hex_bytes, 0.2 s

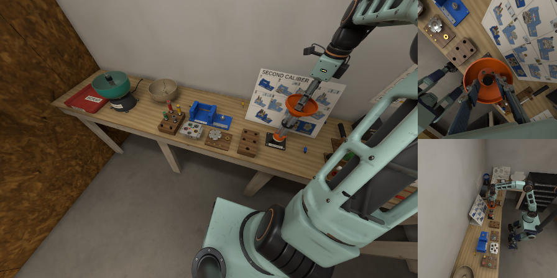R 387 386 453, 0 100 -1, 68 1 73, 44. Base. Camera 678, 0 82 57, 100 0 0

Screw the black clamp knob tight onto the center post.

7E77B7633800800800AE5800800800
